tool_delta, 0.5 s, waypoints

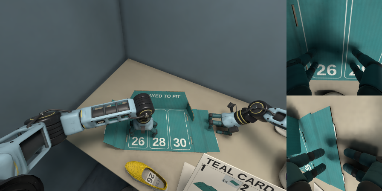R 335 636 298, -48 87 12, 84 50 -21, 36, tips 19 -26 111, 19 26 110, -19 26 110, -19 -26 110. L -1 627 271, 0 100 0, 100 0 -4, 81, tips 18 49 131, 19 -48 131, -19 -48 132, -19 48 131. Base. Head 9 52. Camera 644, 0 79 62, 100 0 0

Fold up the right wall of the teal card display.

R499489509500500500501t500500500i500501500m500501500r500500500 L500498513500501500499t500500500i500502501m500503500r500501501 B500500500 E499500
